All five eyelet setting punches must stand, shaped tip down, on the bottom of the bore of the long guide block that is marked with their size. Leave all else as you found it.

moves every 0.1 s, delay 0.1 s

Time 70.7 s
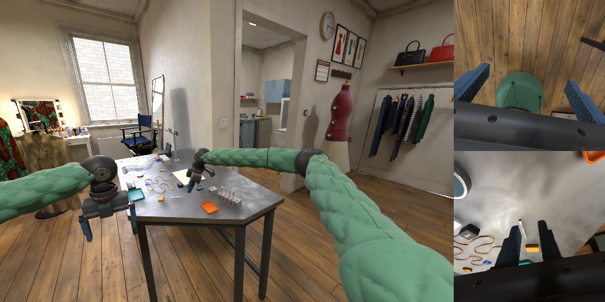C517 R444617457455589501521511403026e575556390 L407601362500600500588500548110e326561266

R478508508489500515500
R482507506491500512500
R487504503495500507500
R492502500498500504500
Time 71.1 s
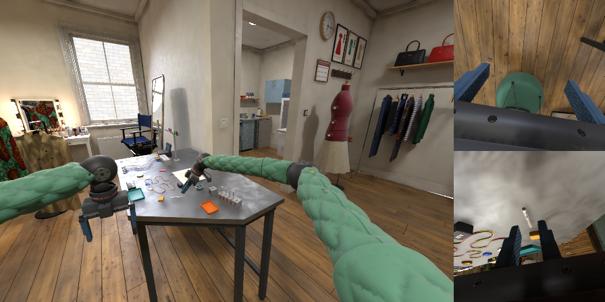C517 R436621461439578488520500402026e570566390 L407601362500600500588500548110e326561266

R496499499
hold
hold
hold
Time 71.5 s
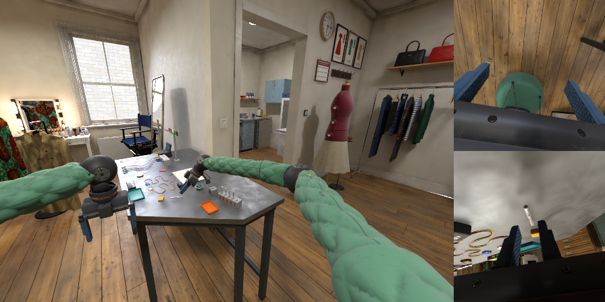C517 R434622461437577487520500402026e570567391 L407601362500600500588500548110e326561266

R496506497500500500496
R493512497500499500492
R493515497
R496512498
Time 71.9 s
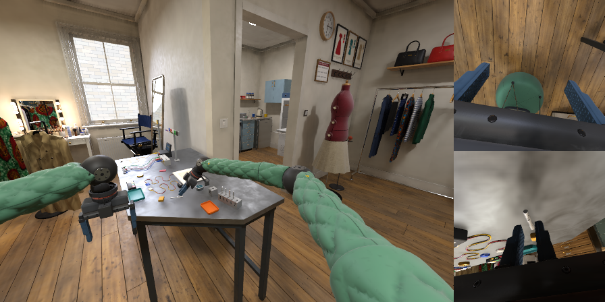C517 R432626461437577486521500402018e567570391 L407601362500600500588500548110e326561266

R498508498
R499503498
R500501498
R500499498
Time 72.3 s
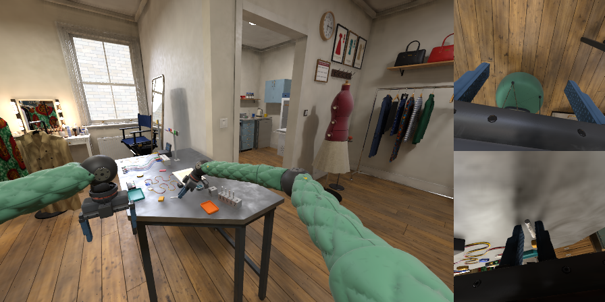C517 R432629461437576487521500402018e567571391 L407601362500600500588500548110e326561266

R500499498500500500482
hold
hold
hold
hold
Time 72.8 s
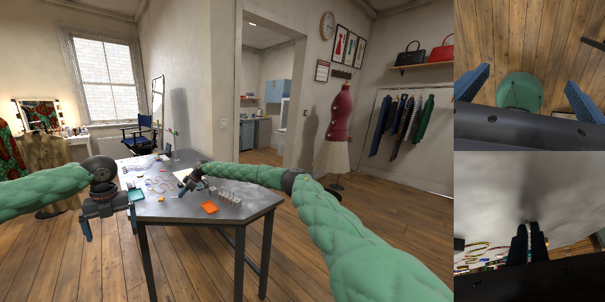C517 R432629461437576487521500402006e567571391 L407601362500600500588500548110e326561266

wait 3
R501494498502500496500
R503488497504500492500
R507479497507499489500e489473502
R512473496509498488500e493470502
